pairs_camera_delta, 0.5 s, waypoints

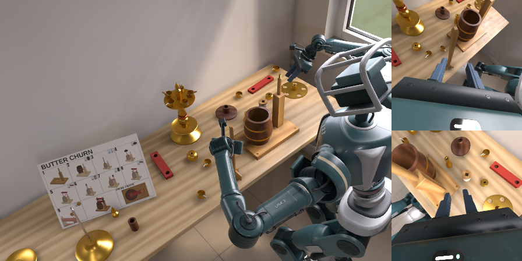R 447 -255 1810, -48 65 59, -7 -70 71, 29. L 140 56 1455, 28 1 96, 95 11 -28, 46. Base. Camera 2141, -11 -71 -70

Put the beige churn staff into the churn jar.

R: position x=-1 y=+0 z=+3 rotation rx=-0.2 ry=+0.1 rz=-0.1 | L: position x=-1 y=-1 z=+2 rotation rx=-0.1 ry=+0.1 rz=+0.0 | base forward=+65 left=-49 turn_left=+9.3
